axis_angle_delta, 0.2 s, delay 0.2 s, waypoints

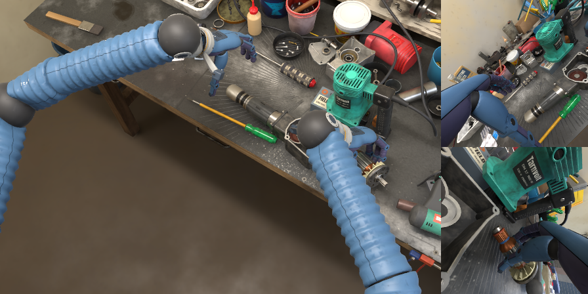R 887 -240 40, -12 -38 -92, 96 -29 -1, 38, tips 16 15 146, 23 68 143, 6 69 143, -11 71 139. L 870 123 184, -1 -5 -100, -99 13 0, 116, tips 15 27 139, 23 -111 142, 6 -111 142, -11 -112 138. Camera 355 -340 1109, 32 35 -88, 58 -81 -11

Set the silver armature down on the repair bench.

right position: 0.0 0.0 -1.9; rotation: -0.95 0.08 0.30 0.6; gripper: 2.2; thumb: -0.1 3.3 -0.2; index: -0.3 -2.5 -0.9; middle: 0.0 -1.7 -0.7; ring: 0.1 -0.8 -0.2
left position: -0.1 -0.1 0.0; rotation: 0.86 -0.48 -0.16 0.1; thumb: 0.0 0.0 0.0; index: 0.0 0.0 0.0; middle: 0.0 0.0 0.0; ring: 0.0 0.0 0.0
